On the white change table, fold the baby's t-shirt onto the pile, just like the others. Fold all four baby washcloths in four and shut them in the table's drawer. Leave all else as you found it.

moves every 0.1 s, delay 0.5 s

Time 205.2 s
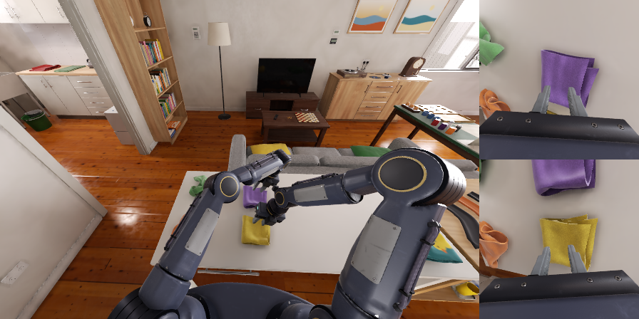C542 R520669336464593509593536496032e575553296 L523669380464593502593536495032e486599328

R501483499498499496500 L464473493499500489500
R501484500497499495500 L460473491500500488500
R500487500497499495500 L459478491499500488500
R501492501497499497500 L459486490499501489500
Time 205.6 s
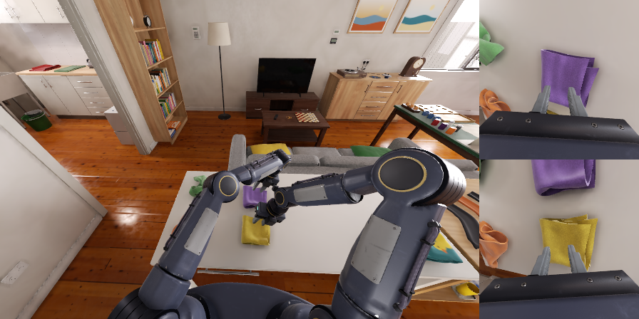C542 R520668336465593508593535496032e574552294 L520667380466594502594534495032e477594330

R500496501498498498500 L461493489499502491500e447488489
R498498502500496499500 L459496488499504493500
R494499503502494501500 L458499487499506494500
R492499503502494502500 L458500486500507495500
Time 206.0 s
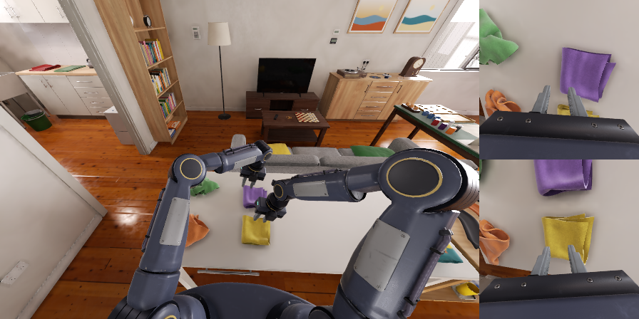C542 R521660336472596503596528496032e572548291 L502655377484599501599516494032e451579329

R490499504502494501500 L459499485500506495500
R487500505502494501500 L458500483500506495500e461494476
R484500506503493502500 L457500481500507495500e462495473
R482499507503494502500 L457501480500507496500e465494471
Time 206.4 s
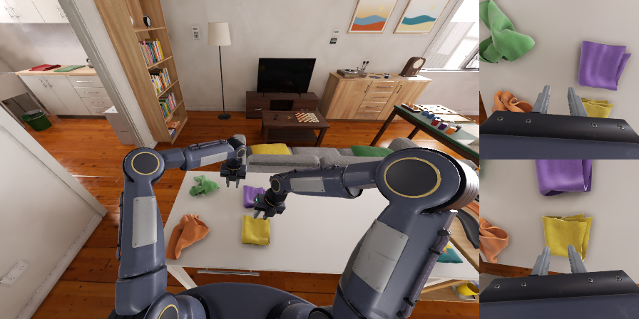C542 R521659337473596501596527500032e572549292 L487653373495600501599505490032e429573322

R480499507502494502500 L458501479500506496500
R477499508502493502500 L457501477499506495500
R476500507502494501500 L457501476499507495500
R475500508502494501500 L457502475500507495500
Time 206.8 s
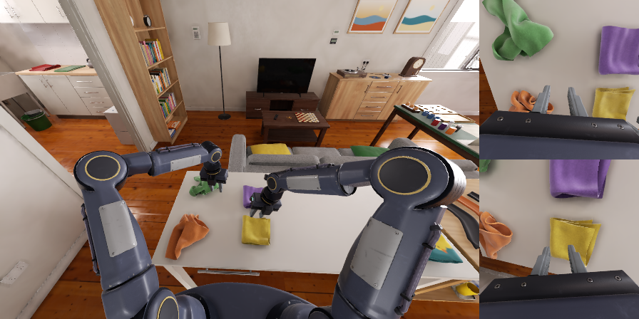C542 R515659340470595502595529511032e571551295 L466653365504600501598496478032e412569311

R475499509502494502500 L459503475500506495500e479497465
R478499508502495502500 L465502478500505496500e483499470
R484500505502497501500 L475501483500504498500e489500479
R492500503501498501500 L487501490e495500490
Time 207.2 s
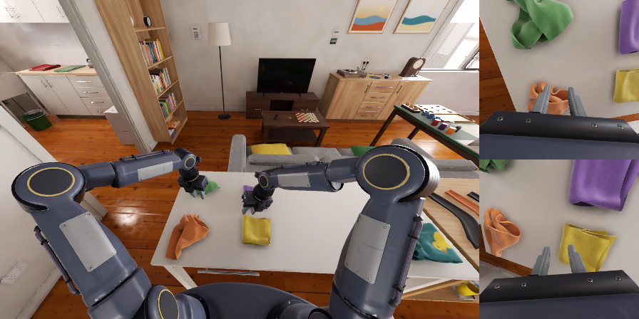C542 R505659344468595501593531521032e567554300 L447654356511599500594489468032e399566296

hold
hold
L501499499500500500500
L501499499
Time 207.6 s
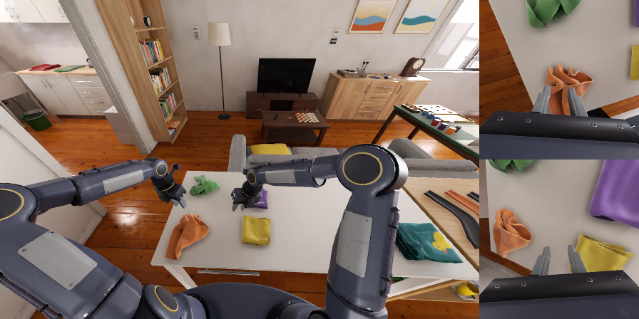C542 R495659348466594501590532529032e562557305 L432656347517599499591484461032e392565283

hold
hold
R502499499 L502499499
hold
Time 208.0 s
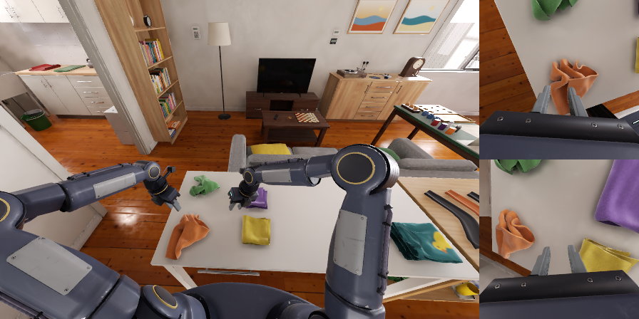C542 R495660348466594501590532530032e562557306 L431656346517599499590484461032e391565282

R502499498 L502499499
hold
R501499499
hold
L501499499500502500500
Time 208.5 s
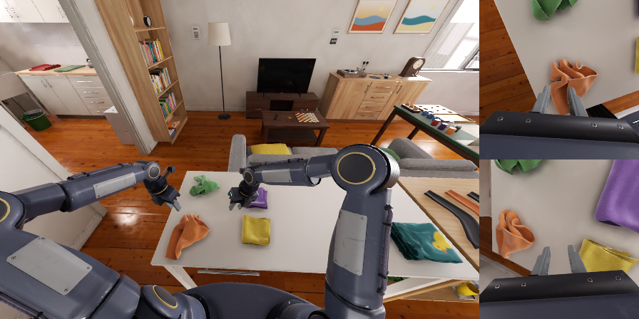C542 R495660348466594501590532530032e562557306 L431656346517598499590484461032e392565282

L502499498501505500500
L504499498501509501500
L505499497502512501500
L506500497502515501500
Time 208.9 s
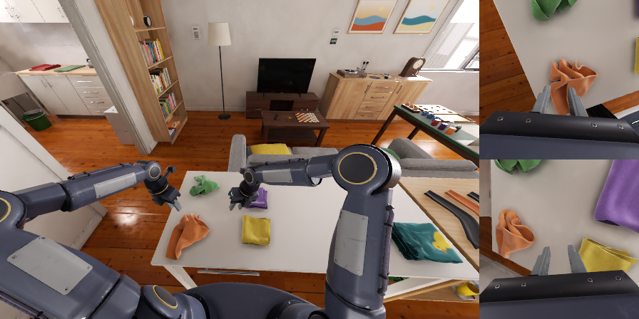C542 R495659348466594501590532530032e562557305 L431656346517598499590484460032e392565282

L505501496502515501500
L506502496502516501500
L506502496502515501500
L506502496502515502500
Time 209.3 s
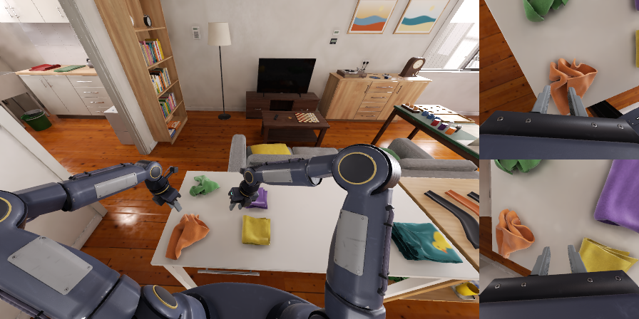C542 R495659348466594501590532530032e562557305 L433656346516599498583485447032e391565282

L506503495502515502500e497506503
L506504495503515501500
L506505495502515501500
L507505495502516501500
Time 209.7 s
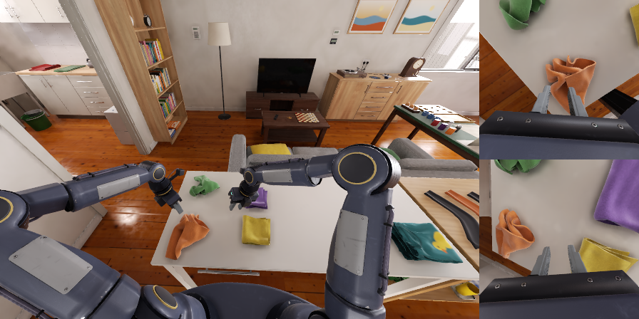C542 R495659348466594501590532530032e562557305 L435657344514599498569488428032e391566284

L507506495502516501500
L507507495502515501503
L507508495502515501500
L507509494502515501500
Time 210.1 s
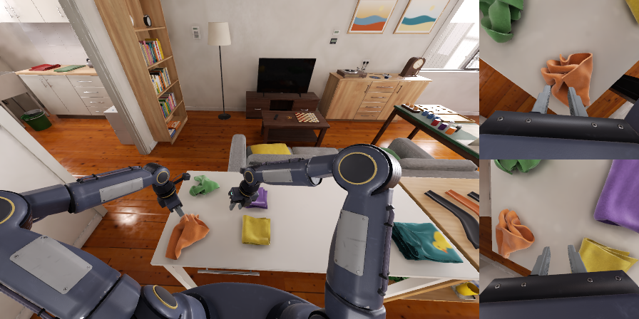C542 R495659348466594501590532530032e562557305 L437659343512599498550492414032e390568285

L507510495503515501500
L507514495502512502503e497511510
L506521495501508502500
L504520497501504501500
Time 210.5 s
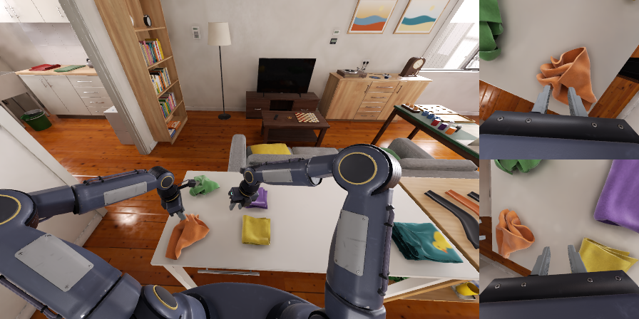C542 R495659348466594501590532530032e562557305 L440662341510599498531495405032e389570287

L502510498
hold
hold
hold
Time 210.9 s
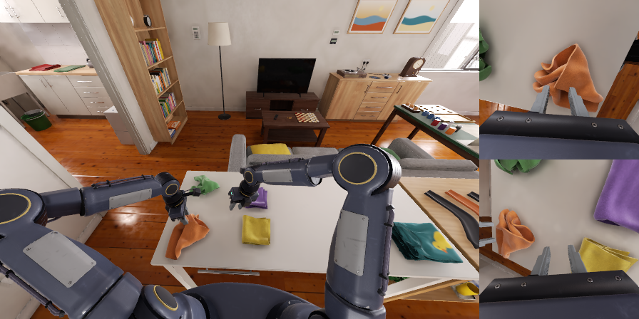C542 R495659348466594501590532530032e562557305 L442669339507600499513498401035e388574291

hold
hold
L500499499500504501500
L500499499500507501500
L500500499501510501500
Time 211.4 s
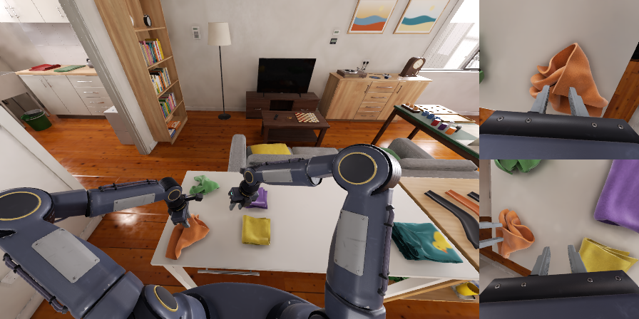C542 R495659348466594501590532530032e562557305 L442672339507600500512499401035e388576292

L500501499501513501500
L500502499501514501500
L500503499501514501500
L500503498501512501500
L501504499501510501500
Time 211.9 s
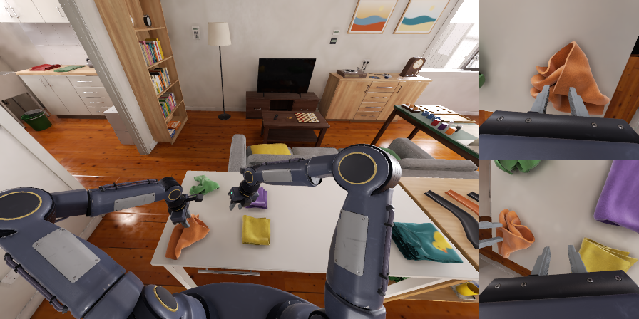C542 R495659348466594501590532530032e562557305 L442672339506600499502499400035e388576292

L501506499501506501500e498508505
L501508499500503501500
L500507498500501501500
L501505499
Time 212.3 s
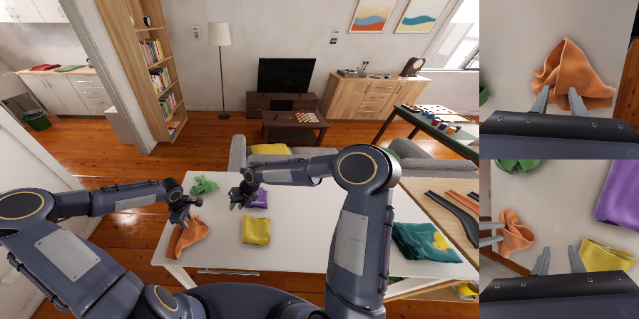C542 R495659348466594501590532530032e562557305 L442674339505600500482500402035e388578293

L501503499500500500497
L501501499500500500509
hold
hold
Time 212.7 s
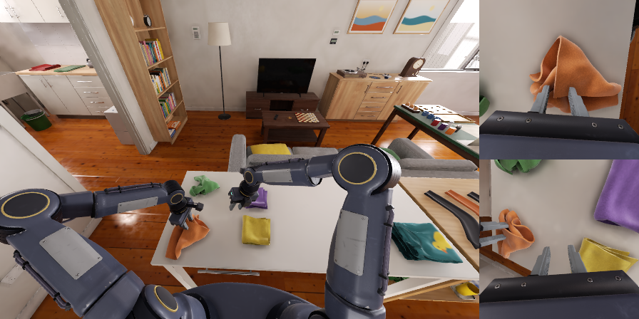C542 R495659348466594501590532530032e562557305 L442678339503600500476501403035e387580295

hold
hold
L500499499
hold
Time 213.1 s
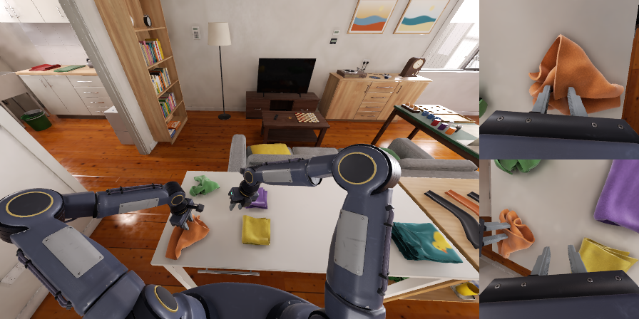C542 R495659348466594501590532530032e562557305 L442678339503600500476501403034e387581296

hold
hold
L501499499500500500494
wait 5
L500499498500500501495
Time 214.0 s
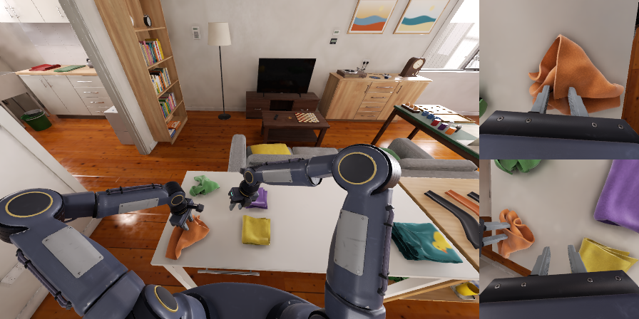C542 R495659348466594501590532530032e562557305 L442678339503600500476500403031e387581296

hold
L500499497500500500495
L500499497
L500499497501500500494
L500499496
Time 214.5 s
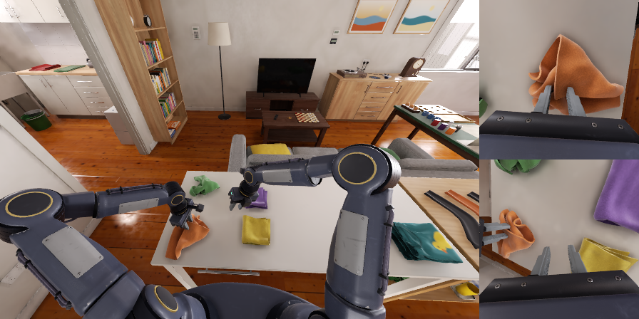C542 R495659348466594501590532530032e562557305 L442678338503600500476500403023e387581296

L500500496500500500494
L500500497500500500494
L500499497
L500499496
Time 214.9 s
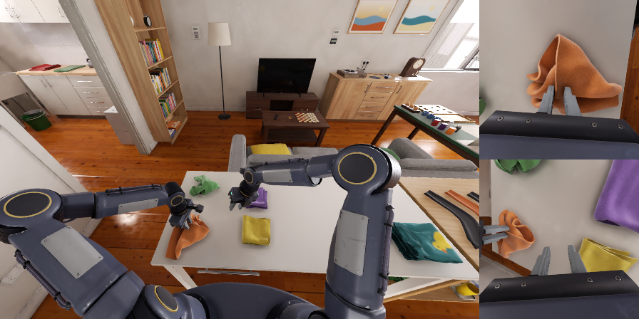C542 R495659348466594501590532530032e562557305 L442678338503600500476501403012e387580295

L500499496
L500499497500500500490
hold
hold
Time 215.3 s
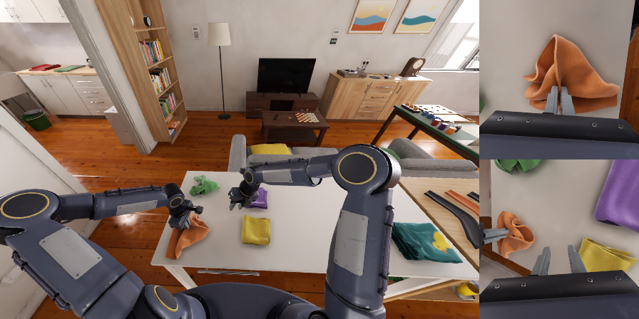C542 R495659348466594501590532530032e562557305 L441678336503600500476501403005e387580294

hold
hold
L501496498
L501492498
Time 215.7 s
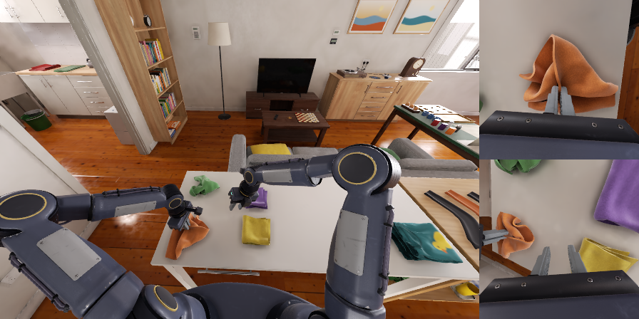C542 R495659348466594501590532530032e562557305 L441678336503600500476501403004e387579293

L501488497
L502486496
L502485496
L502485496e501494494
L502488497
L501491497
L501495498
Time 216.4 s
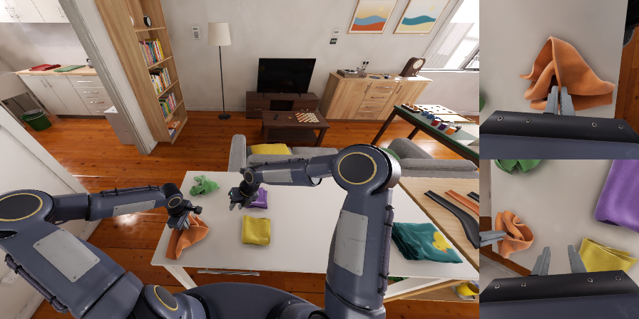C542 R495659348466594501590532530032e562557305 L441674335503600500476501403004e388576291

hold
hold
hold
hold
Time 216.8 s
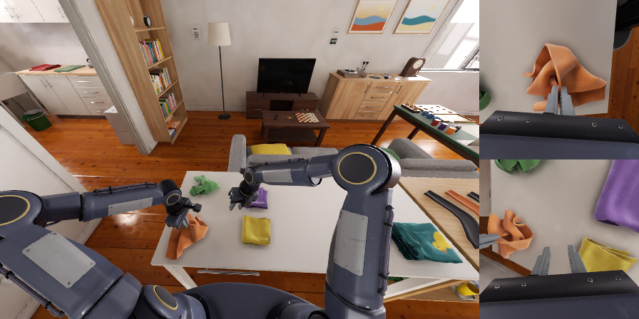C542 R495659348466594501590532530032e562557305 L442669334503600500476501403004e388573288

hold
hold
hold
hold
